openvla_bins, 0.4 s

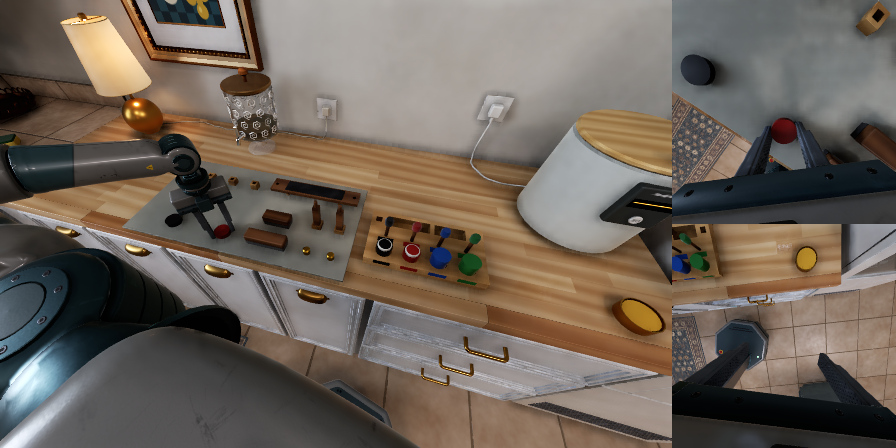R 526 189 203, 0 64 76, 87 38 -32, 128. L -338 18 725, 0 65 76, 87 -38 32, 44. Base. Head 30 50. Camera 1504, 0 -64 -77

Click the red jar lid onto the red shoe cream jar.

128 128 128 128 128 128 255 142 108 103 128 128 128 69 128 128 128 128 128
